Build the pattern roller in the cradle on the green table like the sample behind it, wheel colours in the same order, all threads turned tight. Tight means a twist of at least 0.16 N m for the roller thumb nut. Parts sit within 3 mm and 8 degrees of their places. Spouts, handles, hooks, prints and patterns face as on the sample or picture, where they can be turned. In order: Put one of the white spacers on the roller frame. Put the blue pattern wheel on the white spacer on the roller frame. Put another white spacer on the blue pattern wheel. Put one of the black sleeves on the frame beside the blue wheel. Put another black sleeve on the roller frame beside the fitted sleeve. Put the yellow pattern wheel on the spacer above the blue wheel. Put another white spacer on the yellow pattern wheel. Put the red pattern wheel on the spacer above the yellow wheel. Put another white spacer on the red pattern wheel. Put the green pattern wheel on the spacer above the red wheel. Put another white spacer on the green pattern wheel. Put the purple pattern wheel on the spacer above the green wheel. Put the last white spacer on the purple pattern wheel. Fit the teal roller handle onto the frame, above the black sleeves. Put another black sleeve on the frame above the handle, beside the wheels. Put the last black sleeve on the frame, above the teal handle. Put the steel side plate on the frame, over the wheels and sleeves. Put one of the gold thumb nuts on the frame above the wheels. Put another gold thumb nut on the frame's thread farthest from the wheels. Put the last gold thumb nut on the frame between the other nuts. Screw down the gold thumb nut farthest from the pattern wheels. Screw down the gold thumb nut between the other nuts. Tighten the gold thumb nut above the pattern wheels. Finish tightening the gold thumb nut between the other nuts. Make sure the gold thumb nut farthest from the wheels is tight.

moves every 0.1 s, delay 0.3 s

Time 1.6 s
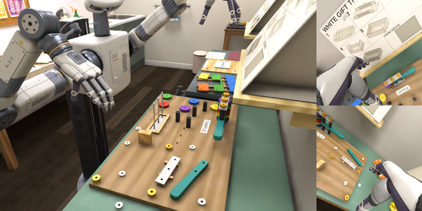C528 R455567389500600500593500464096t515488623i521606624m504606625r487607622l472604602e378579398 L554527465500600500407500536096t515512623i521394624m504394625r487393622l472396602e520518547

hold
L496498502
L490495504
L481493508
L471495512
L463497515e499490520
L458499517e494484524
L459500517e492483522
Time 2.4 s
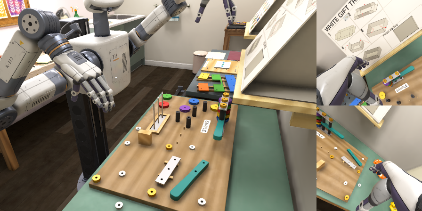C528 R455567389500600500593500464096t515488623i521606624m504606625r487607622l472604602e378579398 L550526467500600500407500536096t515512623i521394624m504394625r487393622l472396602e520517549

L462502515e489483520
L472505511e491487516
L481506507e495493511
L490505504
hold
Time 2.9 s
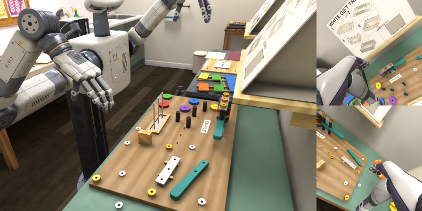C528 R455567390500600500593500464096t515488623i521606624m504606625r487607622l472604602e378579398 L531525474501600500407501536096t515512623i521394624m504394625r487393622l472396602e517510560

hold
L500500500
hold
L500500500
R500496500e500496500 L500496500e499496500
R500490500e500490500 L500490500e499490500
R500483500e500483500 L500483500e500483500
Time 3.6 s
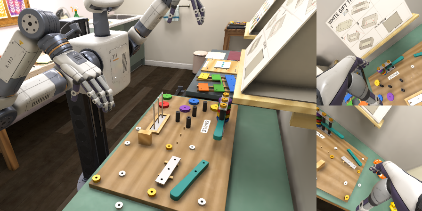C528 R455567389500600500593500464096t515488623i521606624m504606625r487607622l472604602e378579398 L525527476500600500407500536096t515512623i521394624m504394625r487393622l472396602e516508563

R500477500e501478499 L500477500e500478499
R500472500e503475498 L500472500e498476499
R500474500e503476498 L500474500e498477499
R500477500e501478499 L500477500e499479500
R500480500e500480500 L500480500e501480500
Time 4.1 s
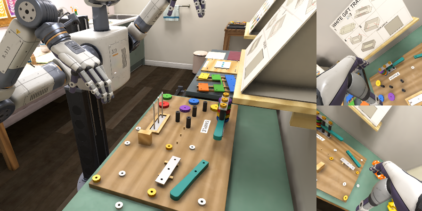C528 R455560389500600500593500464096t515488623i521606624m504606625r487607622l472604602e379573398 L525521476500600500407500536096t515512623i521394624m504394625r487393622l472396602e516502562

R500480500e500479500 L500480500e501479500
R500479500e499479500 L500480500e500478500
R500478500e500478500 L500478500e500478500
R500479500e500478500 L500478500e500478500
R500479500e500478500 L500478500e500478500
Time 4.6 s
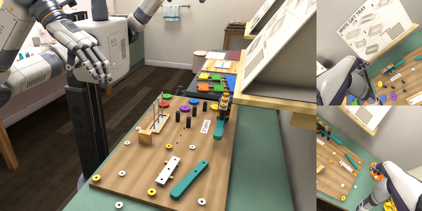C528 R455547389500600500593500464096t515488623i521606624m504606625r487607622l472604602e379562397 L525508476500600500407500536096t515512623i521394624m504394625r487393622l472396602e516491562

R500479500e500478500 L500479500e500478500
R500478500e500478500 L500478500e500478500
R500478500e500478500 L500479500e500479500
R500481500e499480501 L500481500e501480500
R500487500e496483503 L500487500e503481501
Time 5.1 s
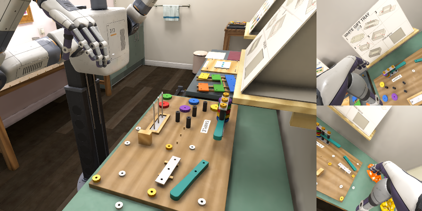C528 R455537389500600500593500464096t515488623i521606624m504606625r487607622l472604602e379551397 L525498476500600500407500536096t515512623i521394624m504394625r487393622l472396602e515480562

R500494500 L500494500
hold
hold
hold
hold
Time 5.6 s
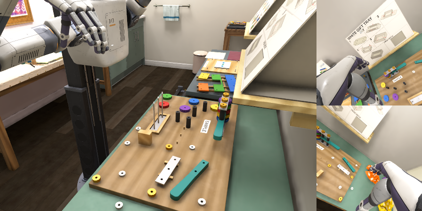C528 R455529390500600500593500464096t515488623i521606624m504606625r487607622l472604602e378542398 L525490476500600500407500536096t515512623i521394624m504394625r487393622l472396602e516471563

L500499500
B500497500
B500488500
B501474500
B501459500
B500449500
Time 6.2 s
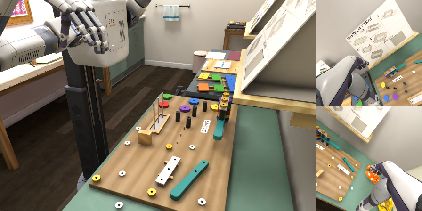C528 R455529389500600500593500464096t515488623i521606624m504606625r487607622l472604602e378542398 L525490476500600500407500536096t515512623i521394624m504394625r487393622l472396602e516471562

B501443501
B501441501
B501444500
B501451500
B500460500
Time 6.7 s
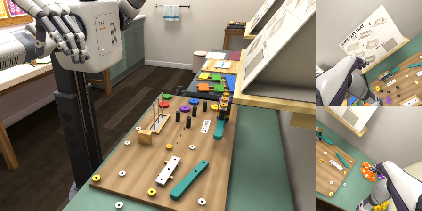C528 R447529368500600500593500464096t515488623i521606624m504606625r487607622l472604602e371542377 L517490455500600500407500536096t515512623i521394624m504394625r487393622l472396602e508471542

B500473500
B501488500
hold
hold
hold
